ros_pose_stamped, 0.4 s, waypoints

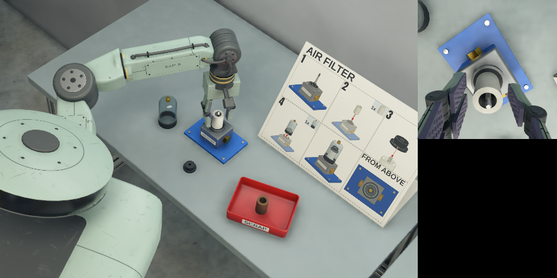R 741 -140 951, 0 0 -100, 53 -85 0, 46. Base. Camera -441 -416 2341, 61 15 -78, 31 -95 6
pose: {position: {x: 0.7409, y: -0.1395, z: 0.9514}, orientation: {x: 0.962, y: 0.273, z: -0.001, w: 0.001}}
gripper: {position: 0.0464}
base: {forward: 0.0000, left: 0.0000, turn_left: 0.000}

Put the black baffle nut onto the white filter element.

pose: {position: {x: 0.7380, y: -0.1384, z: 0.9894}, orientation: {x: 0.948, y: 0.319, z: -0.001, w: 0.001}}
base: {forward: -0.0001, left: 0.0000, turn_left: 0.000}
